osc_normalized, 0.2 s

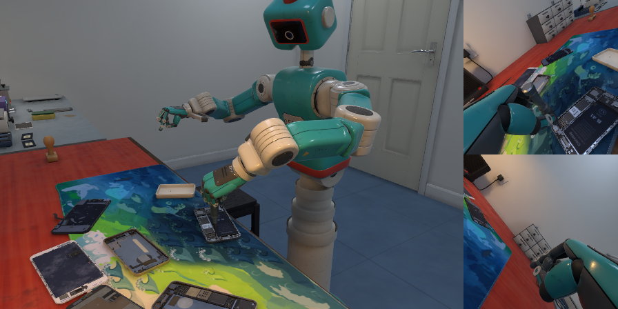R 409 -220 864, 67 3 -74, 74 4 67, 0, tips 14 29 53, 12 32 82, 4 29 49, -6 27 43, -15 25 40. L 477 225 834, -12 -43 -90, -94 33 -3, 4, tips 10 -22 83, 10 -42 83, 4 -29 43, -6 -27 38, -14 -27 34. Camera 745 728 1108, -49 -81 -31, -85 52 -1

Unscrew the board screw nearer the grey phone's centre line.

[0.000, 0.000, 0.000, 0.000, 0.000, 0.000, 1.00, 0.000, 0.000, 0.000, 0.000, 0.000, 0.000, 0.000, 0.000, 0.000, 0.000, 0.000, 0.000, 0.000, 0.000, 0.000, -0.003, -0.001, -0.001, -0.001, 0.000, 0.207, 1.00, 0.000, 0.000, 0.000, 0.000, 0.000, 0.000, 0.000, 0.000, 0.000, 0.000, 0.000, 0.000, 0.000, 0.000, 0.000]
